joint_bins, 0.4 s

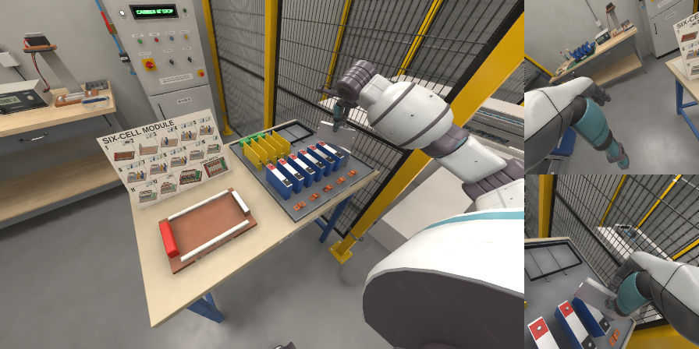R joints 33 70 -2 111 36 -98 70, 613 -637 221, 2 -5 -100, 52 -85 5, 8, tips 21 45 153, 29 74 154, 5 74 154. L joints 61 120 -41 135 77 -53 57, 457 519 330, 1 0 -100, -94 -34 0, 119, tips 21 13 152, 30 -130 154, 6 -130 154. Torso joints 506. Base. Head -28 46. Camera 169 -38 617, 61 -33 -72, -47 -88 0

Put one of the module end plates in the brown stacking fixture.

114 131 133 155 142 148 107 0 128 128 128 128 128 128 128 128 128 128 128 128 128 128 128 128 255 128 128 128 128 128 128 128 128 128 128 128 128 128 128 128
